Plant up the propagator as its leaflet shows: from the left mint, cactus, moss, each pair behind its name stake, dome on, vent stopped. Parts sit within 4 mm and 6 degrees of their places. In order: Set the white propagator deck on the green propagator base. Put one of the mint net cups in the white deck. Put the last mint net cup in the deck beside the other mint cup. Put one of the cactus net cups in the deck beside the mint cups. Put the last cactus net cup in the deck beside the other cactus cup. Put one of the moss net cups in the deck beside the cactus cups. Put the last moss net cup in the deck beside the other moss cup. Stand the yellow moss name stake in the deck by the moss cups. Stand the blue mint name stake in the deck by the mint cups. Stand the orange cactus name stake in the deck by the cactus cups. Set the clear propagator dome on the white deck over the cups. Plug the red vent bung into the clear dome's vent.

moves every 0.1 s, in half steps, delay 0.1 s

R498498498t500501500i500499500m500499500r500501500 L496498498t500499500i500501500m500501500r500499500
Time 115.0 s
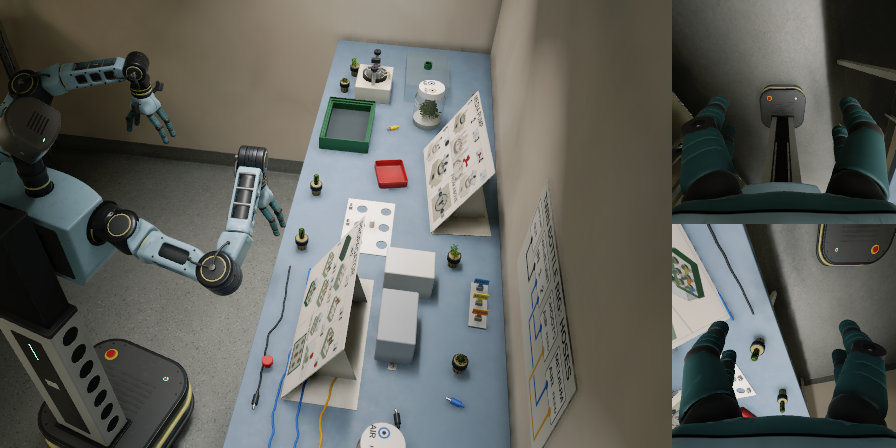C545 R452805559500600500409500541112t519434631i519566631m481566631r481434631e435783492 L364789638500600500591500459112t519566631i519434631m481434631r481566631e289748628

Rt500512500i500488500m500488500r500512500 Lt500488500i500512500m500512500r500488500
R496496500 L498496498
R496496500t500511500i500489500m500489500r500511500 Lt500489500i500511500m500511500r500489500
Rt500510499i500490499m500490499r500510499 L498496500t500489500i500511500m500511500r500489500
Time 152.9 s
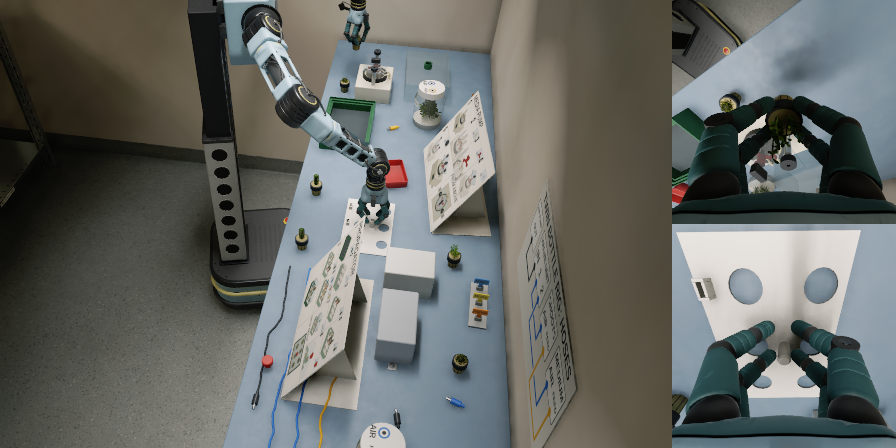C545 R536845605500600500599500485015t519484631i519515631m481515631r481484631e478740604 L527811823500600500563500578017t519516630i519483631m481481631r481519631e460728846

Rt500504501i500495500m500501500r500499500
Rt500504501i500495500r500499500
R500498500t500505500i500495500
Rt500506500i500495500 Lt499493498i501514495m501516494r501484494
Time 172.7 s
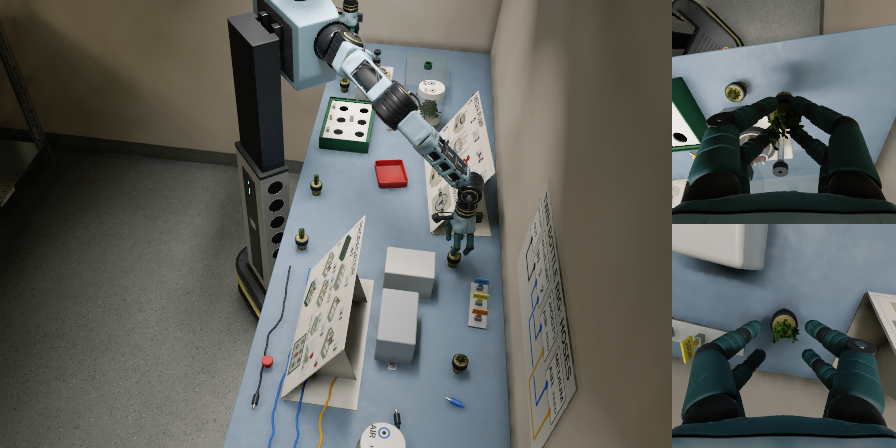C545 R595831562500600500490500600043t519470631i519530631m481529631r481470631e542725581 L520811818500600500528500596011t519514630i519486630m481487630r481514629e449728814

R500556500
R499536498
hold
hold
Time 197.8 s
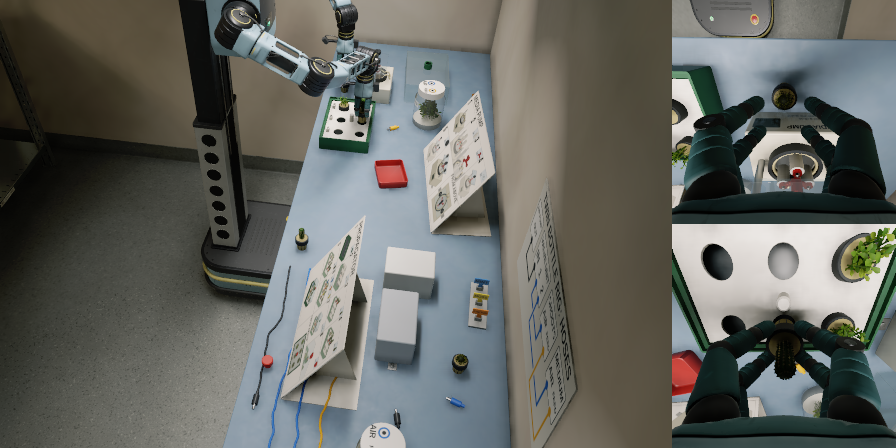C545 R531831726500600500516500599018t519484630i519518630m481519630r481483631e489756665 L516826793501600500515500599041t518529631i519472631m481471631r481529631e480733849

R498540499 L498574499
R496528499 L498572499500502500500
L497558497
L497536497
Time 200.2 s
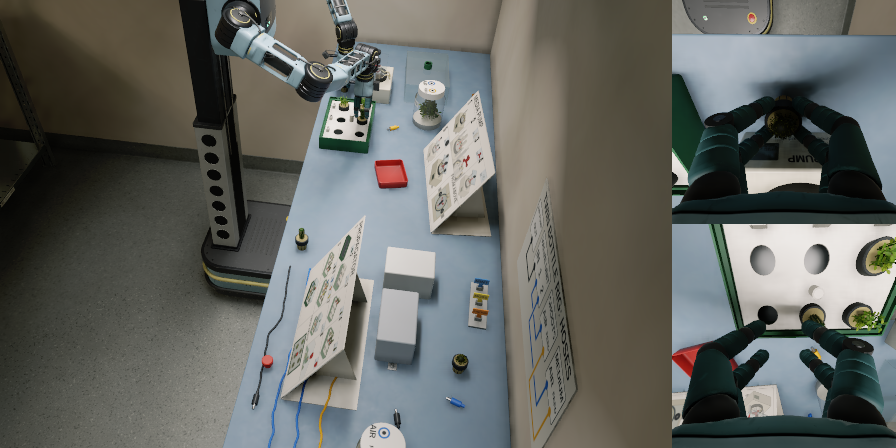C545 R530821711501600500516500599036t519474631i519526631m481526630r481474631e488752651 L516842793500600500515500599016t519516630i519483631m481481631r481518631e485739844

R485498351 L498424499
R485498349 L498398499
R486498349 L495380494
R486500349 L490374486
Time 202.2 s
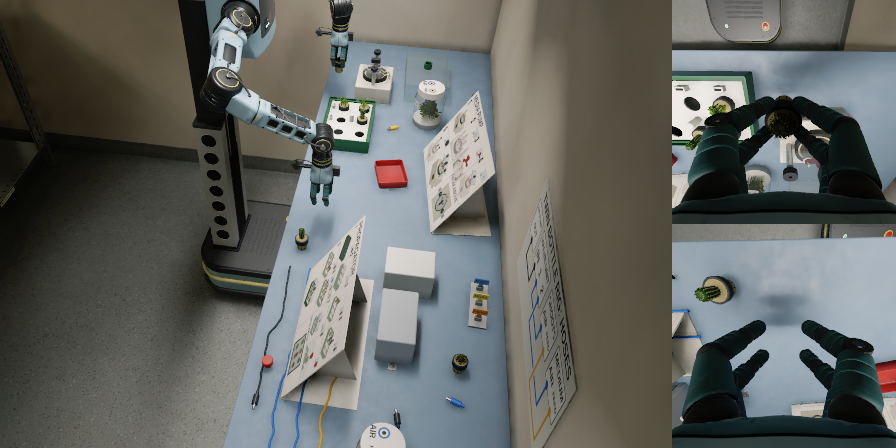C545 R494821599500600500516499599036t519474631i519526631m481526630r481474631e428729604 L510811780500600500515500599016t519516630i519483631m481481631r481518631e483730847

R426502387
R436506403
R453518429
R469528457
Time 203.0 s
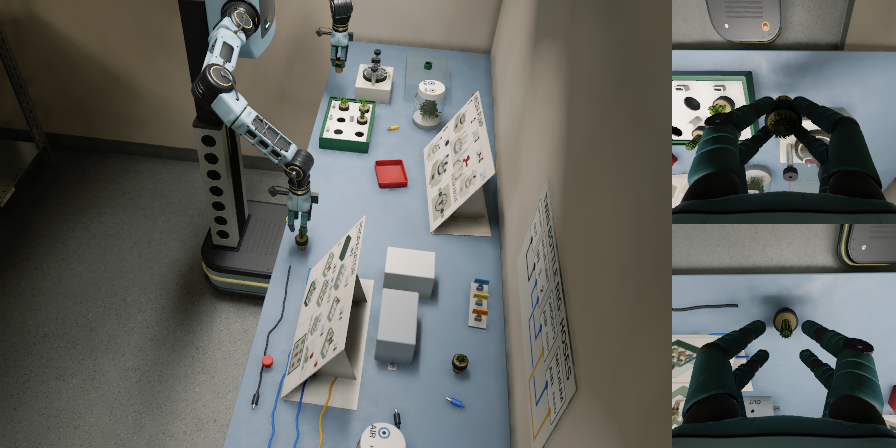C545 R480825577500600500515500599036t519474631i519526631m481526630r481474631e423726604 L510811780500600500515500599016t519516630i519483631m481481631r481518631e483730847

hold
Lt499491497i501515494m501516494r501485494
hold
R501498504 L499500504
R500498506 L498500506
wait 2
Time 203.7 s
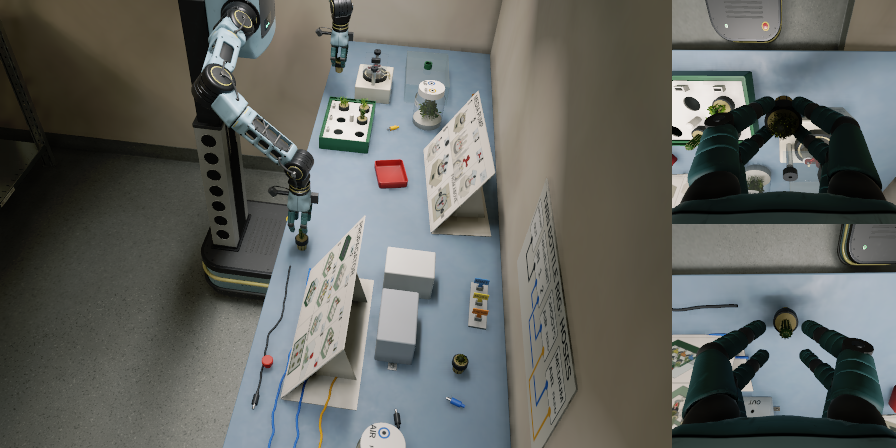C545 R480825577500600500515500599036t519474631i519526631m481526630r481474631e423726604 L510811780500600500515500599016t519516630i519483631m481481631r481518630e483730847

hold
L499500502
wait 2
R499518502t499497500i500504500m500504500r500496500
R499538502501500498500
R501562502
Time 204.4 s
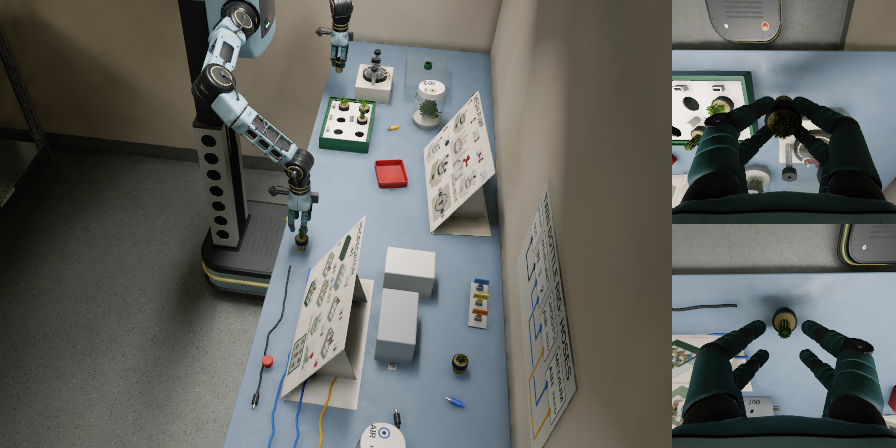C545 R480826577500600500515500599037t519473631i519526631m481526630r481474631e424726604 L510811781500600500515500599016t519516630i519483631m481481631r481518630e483730847

R501576502
R501574502
R499560502500500500500e534534504 Li501515494m501516494r501485494
R499538502e526516504 Li501515494m501516494r501485494
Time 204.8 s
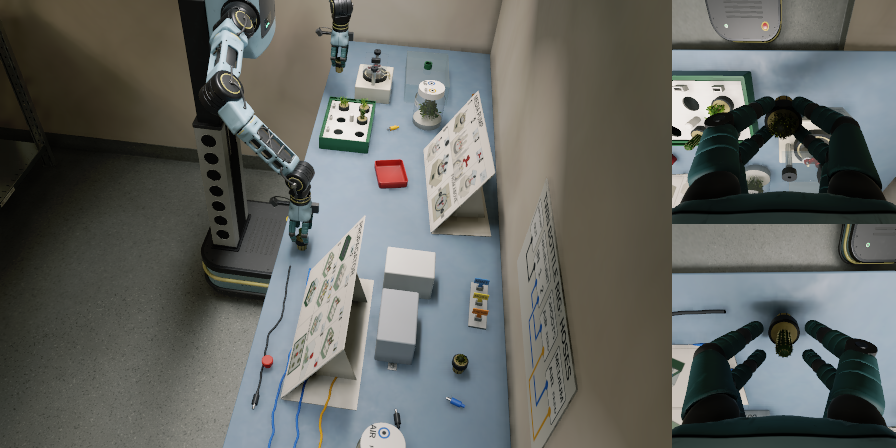C545 R481837578500600500515500599042t518471631i519530631m481530630r481471631e429732605 L510811780500600500515500599016t519516630i519483631m481481631r481518630e483730847

Re514508502 Li501515494m501516494r501485494
Li501515494m501516494r501485494
Li501515494m501516494r501485494
Li501515494m501516494r501485494
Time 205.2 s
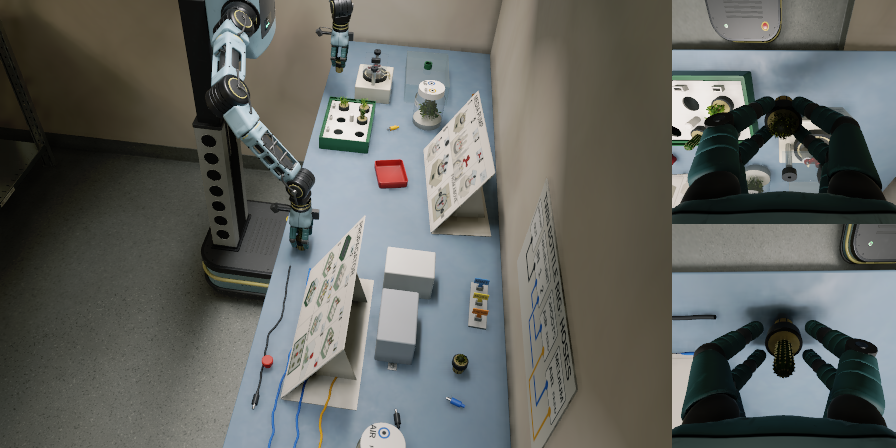C545 R481842578500600500515500599042t518471631i519530631m481530630r481471631e432734605 L510811781500600500515500599017t519516630i519483631m481481631r481518630e483730847

Li501515494m501516494r501485494
Rt500504500i500496500m500496500r500505500 Li501515494m501516494r501485494
Li501515494m501516494r501485494
R498500501i500496500 Li501515494m501516494r501485494
Rt500504500i500496500m500496500r500505500 Li501515494m501516494r501485494
R498498501t500504500i500496500m500496500r500505500 Lt499492497i501515494m501516494r501485494
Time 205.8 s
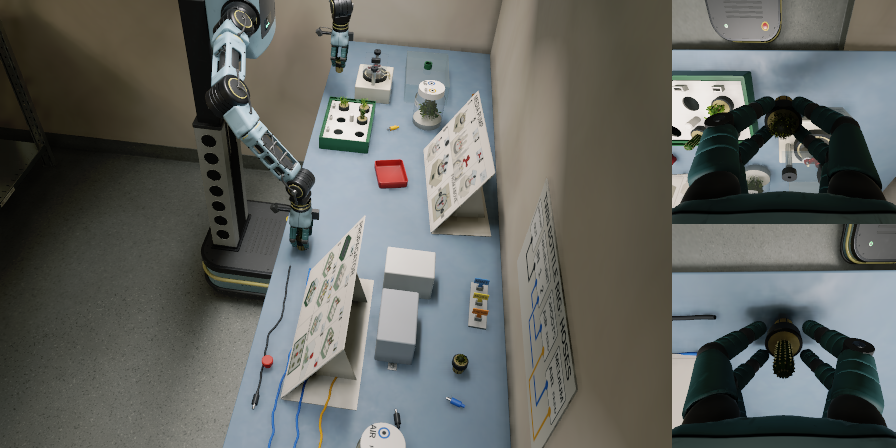C545 R481842578500600500515500599036t518475631i519526631m481527630r481475631e432735605 L510811781500600500515500599017t519516630i519483631m481481631r481518630e483730847

Ri500496500 Li501515494m501516494r501485494
Rt500504500i500496500m500496500r500504500 Li501515494m501516494r501485494
Rt500504500i500496500r500504500 Li501515494m501516494r501485494
Ri500496500m500496500r500504500 Li501515494m501516494r501485494
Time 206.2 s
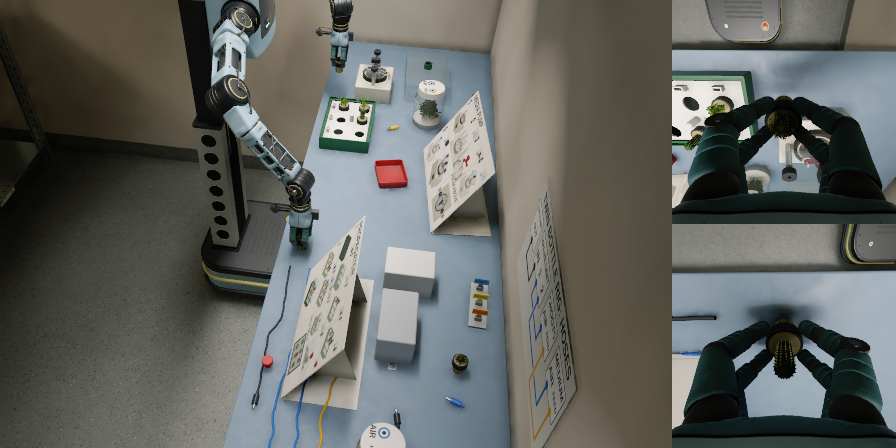C545 R481842578500600500515500599027t518479631i519522631m481523630r481479631e432735605 L510811781500600500515500599017t518516630i519483631m481481631r481518630e483730847

Rt500499500i500501500r500499500 Li501515494m501516494r501485494
R499498502t500502500i500496499r500504499 Li501515494m501516494r501485494
Rt500506498i500490497m500491497r500510496 Li502515494m501516494r501485494
Rt500508498i500488497m500490497r500513496 Li502515494m501516494r502485494
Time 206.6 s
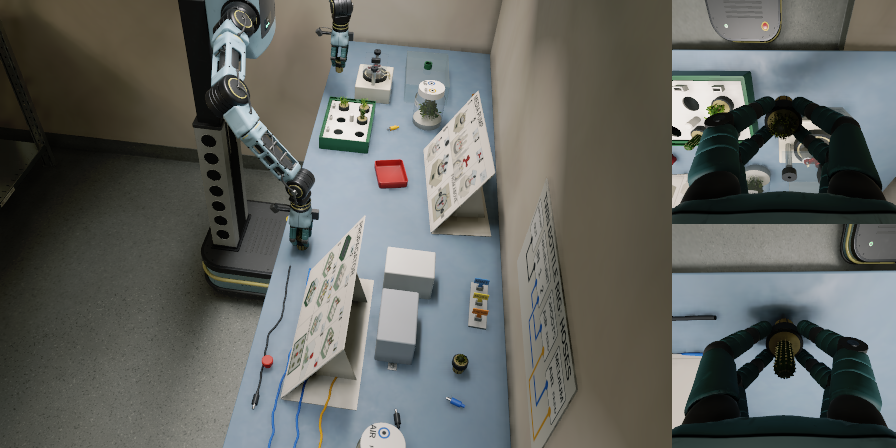C545 R481842578500600500515500599024t518480631i519521631m481521631r481481631e432734605 L510811781500600500515500599017t518516630i519483631m481481631r481518630e483730847

Rr500511496 Li502515494m501516494r502485494
R498494501i500490497r500510497 Li502515494m501516494r502485494
R498478501t500505498 Li502515494m502516493r502485494
R498456501 Li502515494m502516493r502485494
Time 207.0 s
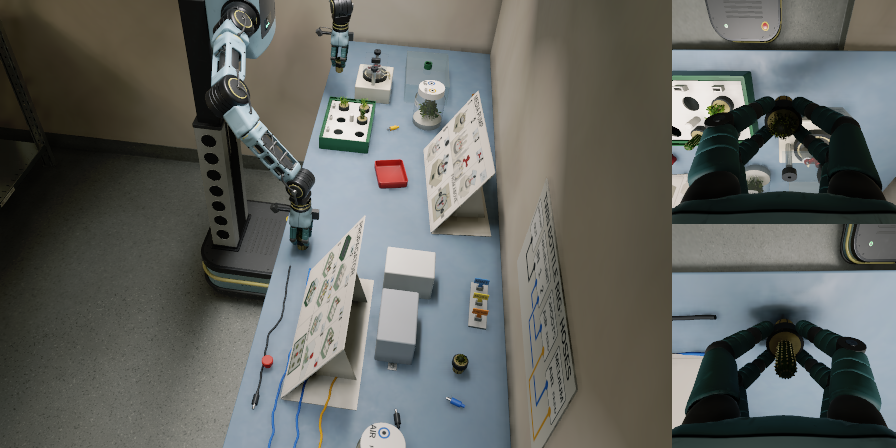C545 R481842578500600500515500599021t518482630i519520631m481520630r481482630e432734605 L510811780500600500515500599017t518516630i519483631m481481631r481518630e483730847

R498422501 Li502515494m502516494r502485494
R499394504 Li502515494m502516494r502485494
R500376508 Li502515494m502516494r502485494
R500372519t500507498i500487496m500488496r500512496 Li502515494m502516494r502485494
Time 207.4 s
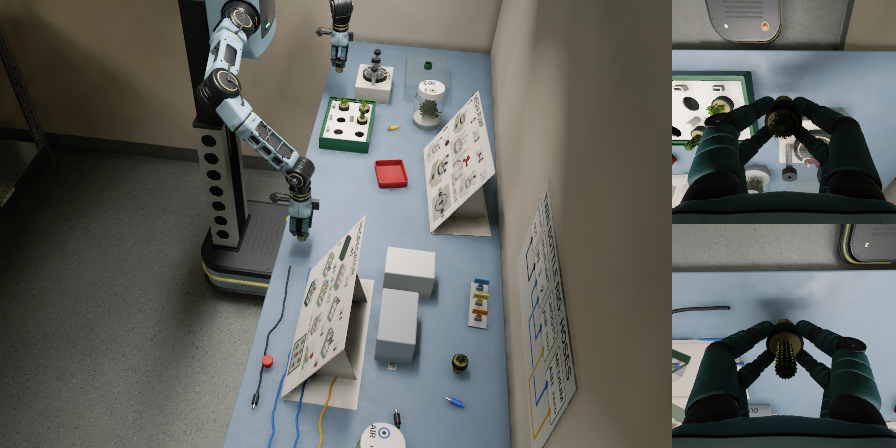C545 R481829578500600500515500599021t518482630i519520631m481520630r481482630e426729604 L510811780500600500515500599017t518516631i519483631m481481630r481518630e483730847

R506392544t500508498i500486495m500487496r500514495 Li502515494m502516494r502485494
R512420571t500508497i500485494m500486495 Li502515494m502516494r502485494
R519452602 Li502515494m502516494r502485494
R525476625t500508497r500514495 Li502515494m502516494r502485494
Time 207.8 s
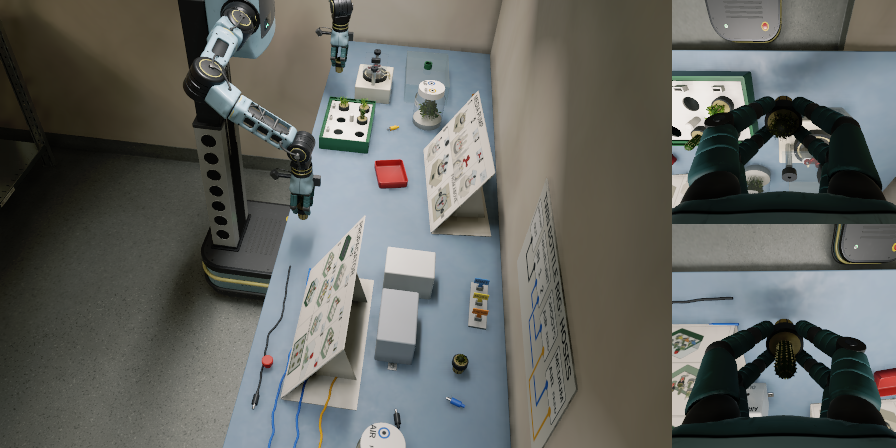C545 R482813585500600500515500599020t519482630i519519630m481519630r481483630e418722605 L510811781500600500515500599017t518516631i519483631m481481630r481518630e483730847

R526490640i500486495 Li502515494m502516494r502485494
R526496646 Li502515494m502516494r502485494
R525498650 Li502515494m502516494r502485494
R527498651 Li502515494m502516494r502485494
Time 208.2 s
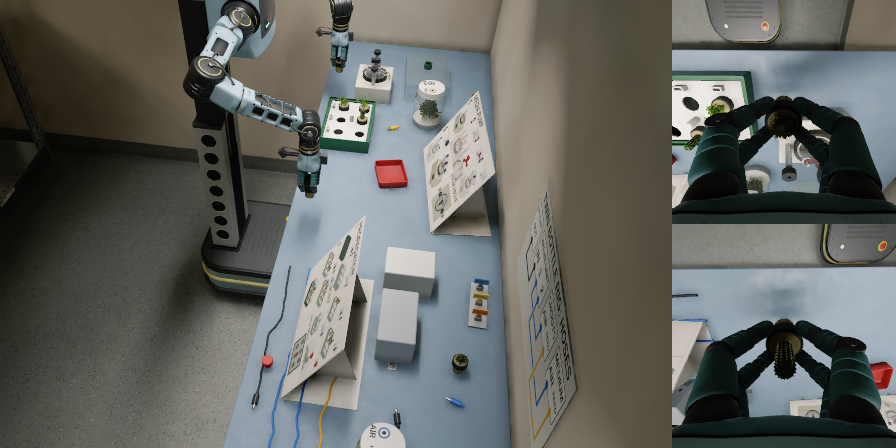C545 R487811606500600499515501599020t519482630i519519630m481519630r481483630e418721605 L510811781500600500515500599017t518516631i519483631m481481630r481518630e483730847

R528498649 Li502515494m502516494r502485494
R528498649 Li502515494m502516494r502485494
R526498648 Li502515494m502516494r502485494
R526498646e580542504 Li502515494m502516494r502485494
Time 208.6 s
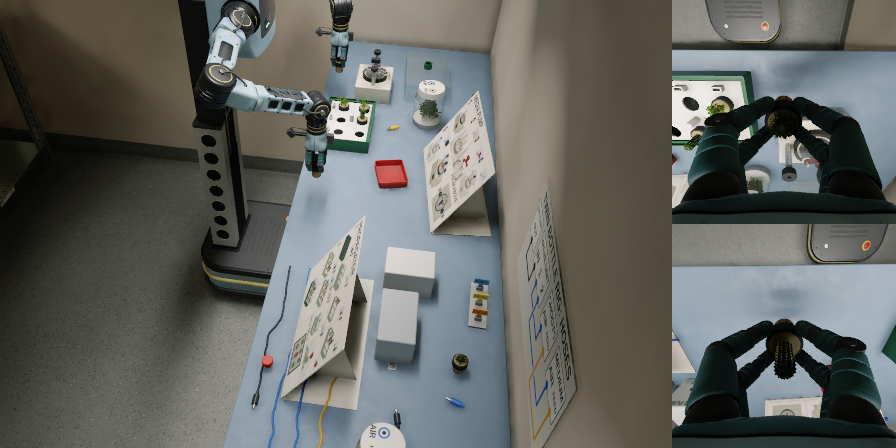C545 R492811630500600500515500599020t519482630i519519630m481519630r481483630e425726604 L510811781500600500515500599017t518516631i519483631m481481630r481518630e483730847

R526498646e591548511 Li502515494m502516494r502485494
R528498647e601550518 Li502515494m502516494r502485494
R526498646 Li502515494m502516494r502485494
R526498646 Li502515494m502516494r502485494
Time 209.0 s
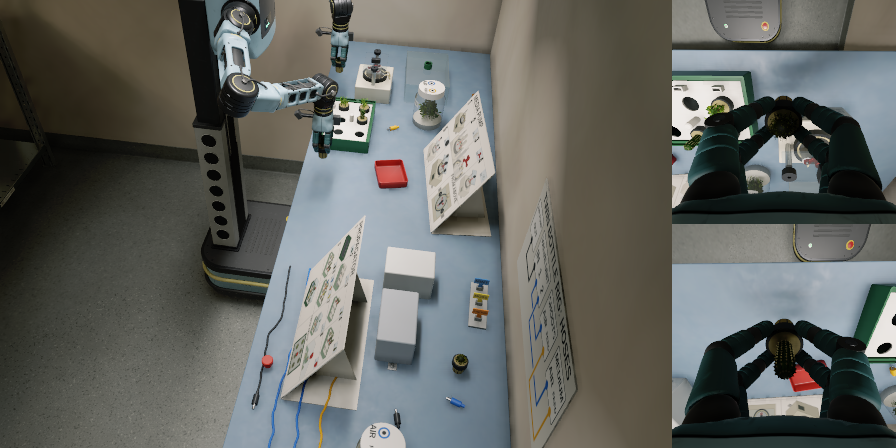C545 R496811654500600500515500599020t519482630i519519630m481519630r481483630e439734605 L510811781500600500515500599017t518516631i519483631m481481630r481518630e483730847

R526498646 Li502515494m502516494r502485494
R526498646 Li502515494m502516494r502485494
R526498646 Li502515494m502516494r502485494
R526498648e610544590 Li502515494m502516494r502485494
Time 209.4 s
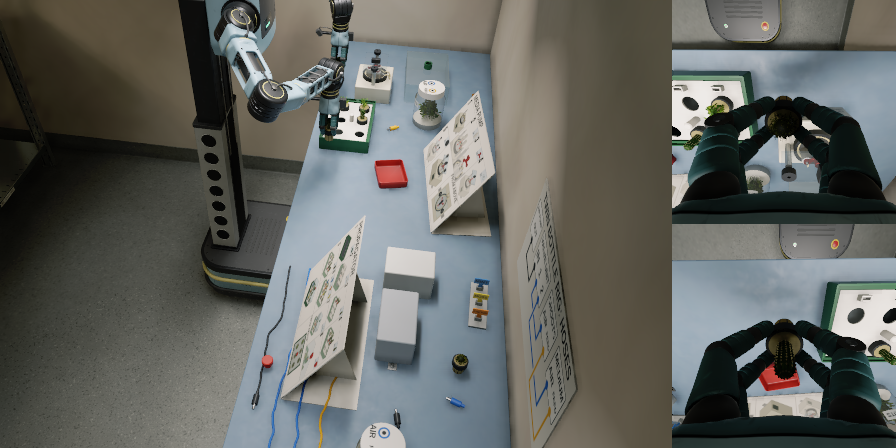C545 R501811677500600499515501599020t519482630i519519630m481519630r481483630e457743613 L510811781500600500515500599017t518516631i519483631m481481630r481518630e483730847

R526498646 Li502515494m502516494r502485494
R526498646 Li502515494m502516494r502485494
R526498646 Li502515494m502516494r502485494
R525500646 Li502515494m502516494r502485494
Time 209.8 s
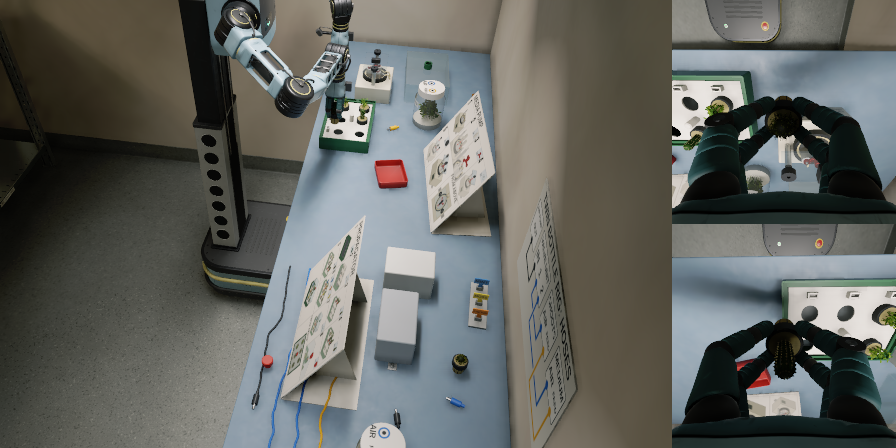C545 R506811701500600499515501599020t519482630i519519630m481519630r481483630e474750629 L510811781500600500515500599017t518516631i519483631m481481630r481518630e483730847

R525512637 Li502515494m502516494r502485494
R521526623 Li502515494m502516494r502485494
R517550595 Li502515494m502516494r502485494
R509568566 Li502515494m502516494r502485494
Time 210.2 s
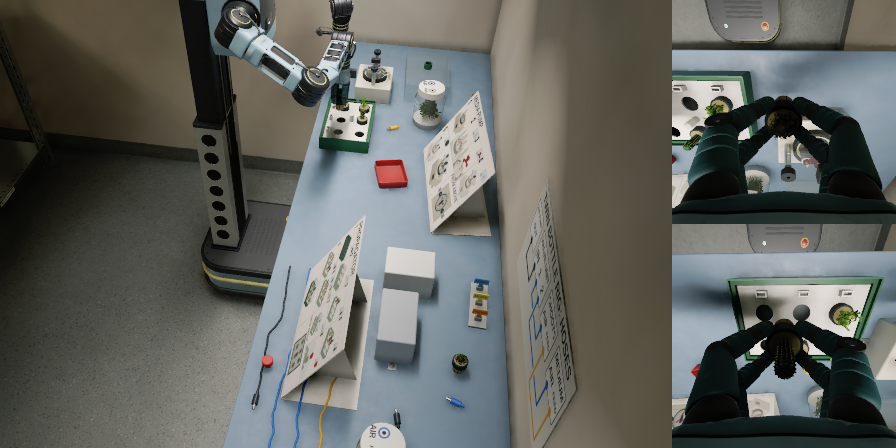C545 R511814723500600499515501599020t519482630i519519630m481519630r481483630e485754648 L510811781500600500515500599017t518516631i519483631m481481630r481518630e483730848

R504574535 Li502515494m502516494r502485494
R502566513 Li502515494m502516494r502485494
R499546502i501486495m501487496r501514495 Li502515494m502516494r502485494
R499524498501500498500i501486495m501487495r501514495 Li502515494m502516494r502485494
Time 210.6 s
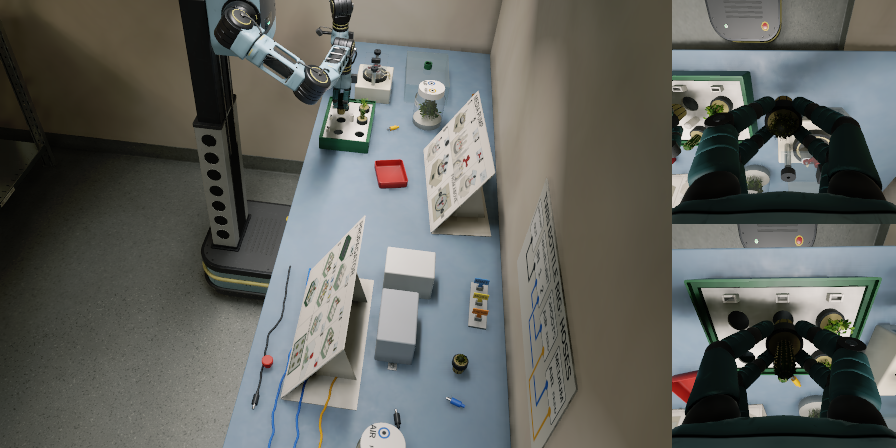C545 R512825729500600500515500599020t519482630i519519630m481519630r481483630e486759658 L510811781500600500515500599017t518516631i519483631m481481630r481518630e483730847

Ri501486495m501487495r501514495 Li502515494m502516494r502485494
Ri501486495m501487495r501514495 Li502515494m502516494r502485494
Ri501486495m501487496r501514495 Li502515494m502516494r502485494
Ri501486495m501487496r501514495 Li502515494m502516494r502485494
Ri501486495m501487496r501514495 Li502515494m502516494r502485494
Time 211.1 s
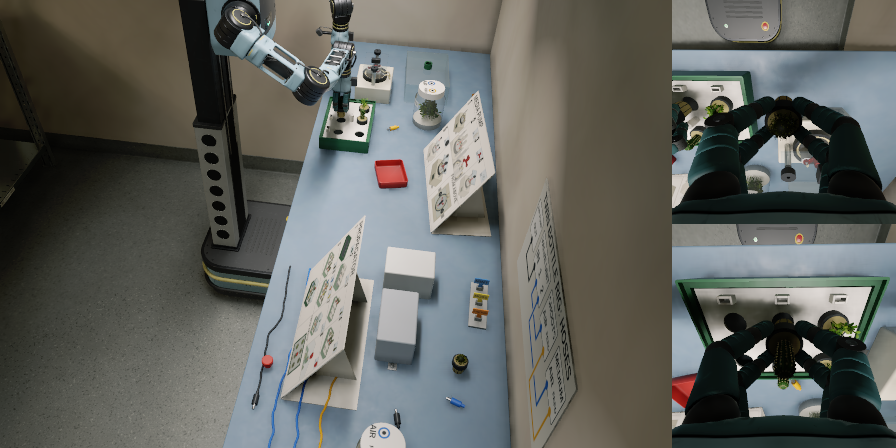C545 R512827729500600500515500599020t519482630i519519630m481518630r481483630e485760658 L510811781500600500515500599017t518516631i519483631m481481630r481518630e483730848

Ri501486495m501487495r501514495 Li502515494m502516494r502485494
R497500497i501486495m501487495r501514495 Li502515494m502516494r502485494
R497500495i502486495m502487495r502514495 Li502515494m502516494r502485494
Ri502486495m502487495r502514495 Li502515494m502516494r502485494
Rt499508498i502486495m502487495r502514495 Li502515494m502516494r502485494
Ri502486495m502487495r502514495 Li502515494m502516494r502485494
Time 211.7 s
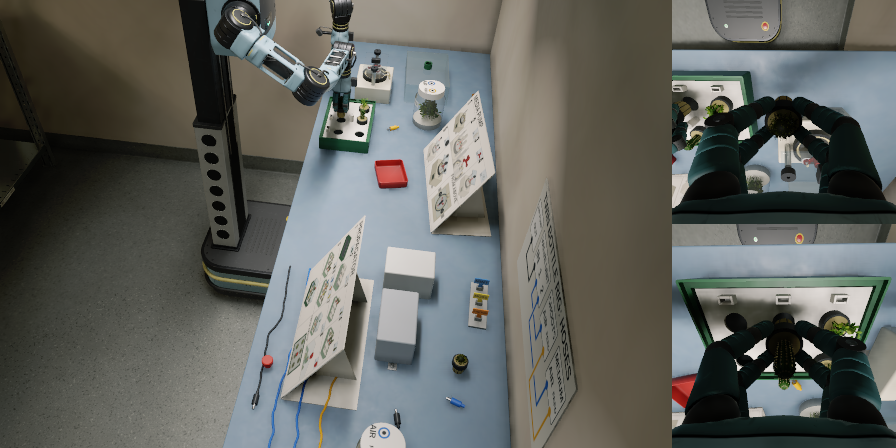C545 R512827729500600500515500599020t519482630i519519630m481518630r481483630e485760658 L510811781500600500515500599017t518516631i519483631m481481630r481518630e483730848

Ri502486495m502487495r502514495 Li502515494m502516494r502485494
Rt499508497i502486495m502488495r502514495 Li502515494m502516494r502485494
Ri502486495m502488495r502514495 Li502515494m502516494r502485494
R496506499t499505498i502491497m502493497r502509497 Li502515494m502516494r502485494
R497520497i502491497m502492497r502509497e499502504 Li502515494m502516494r502485494
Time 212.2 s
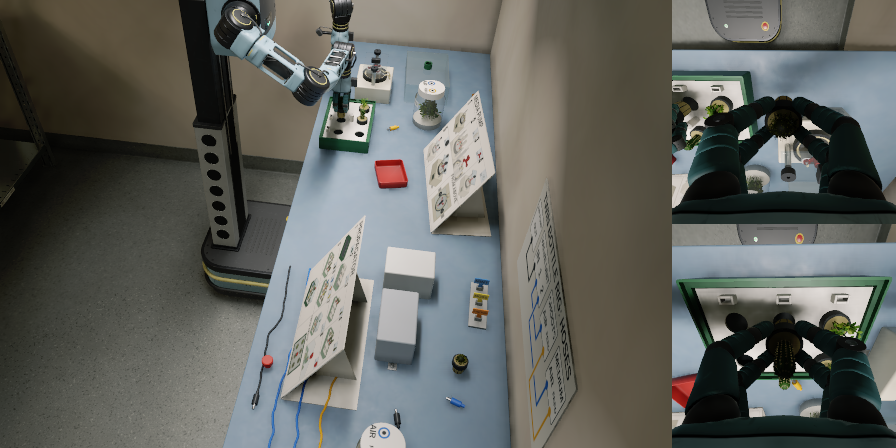C545 R512827729500600500515500599021t518482630i519519630m481518630r481483630e485760658 L510811781500600500515500599017t518516631i519483631m481481630r481518630e483730848

R497534497502502501500i502491497m502492497r502509497e498506506 Li502515494m502516494r502485494
R499542498i502491497m502492497r502509497 Li502515494m502516494r502485494
R498546499i502491497m502492497r502509497 Li502515494m502516494r502485494
R498544499i502491497m502492497r502509497 Li502515494m502516494r502485494
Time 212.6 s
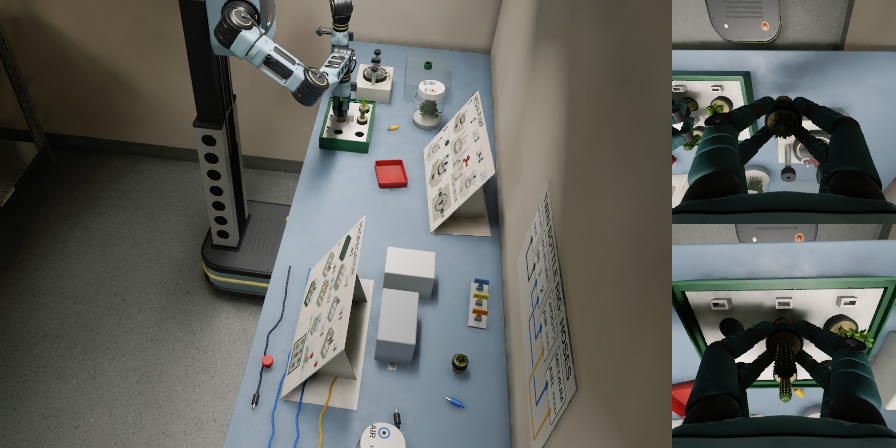C545 R512832729500600500516500599021t518482630i519519630m481519630r481483630e485761658 L510811781500600500515500599017t518516631i519483631m481481630r481518630e483730848

R496536499i502490497m502491497r502510497 Li502515494m502516494r502485494
R497522497i502490497m502491498r502509497 Li502515494m502516494r502485494
Ri502490497m502491498r502509497 Li502515494m502516494r502485494
Ri502490497m502491498r502509497 Li502515494m502516494r502485494
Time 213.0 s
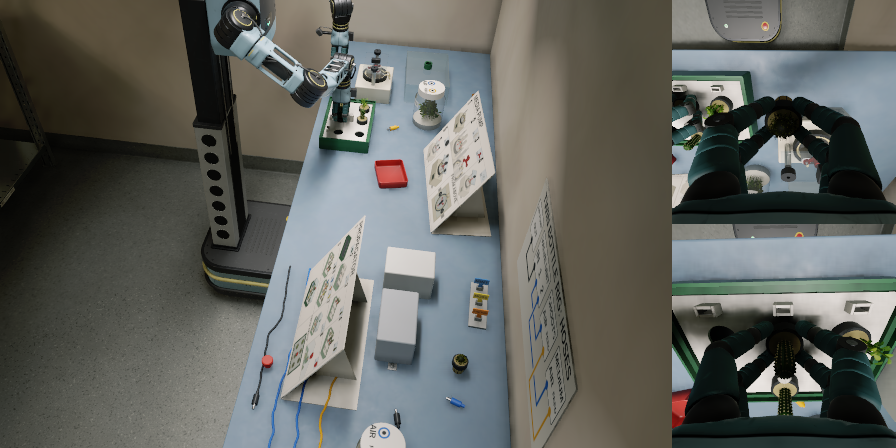C545 R512838729500600500516500599021t518482630i519519630m481519630r481483630e483763660 L510811781500600500515500599017t518516631i519483631m481481630r481518630e483730848

Rt500505499i502490497m502491497r502509497 Li502515494m502516494r502485494
Ri502490497m502491497r502509497 Li502515494m502516494r502485494
Ri502490497m502491497r502509497 Lt500492498i502515494m502516495r502485494
R498500499t500503499i501495498m501495498r501505498 Li502515494m502516495r502485494
